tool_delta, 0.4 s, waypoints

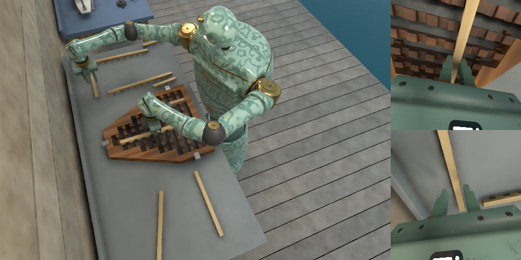R -540 1024 924, 0 100 0, 93 0 36, 32. L -178 1017 606, -2 100 -1, 37 0 -93, 15. Base. Camera 1080, 1 86 52, 100 -1 0

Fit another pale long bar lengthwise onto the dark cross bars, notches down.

R500500508 L500500508500500500485 B500500500
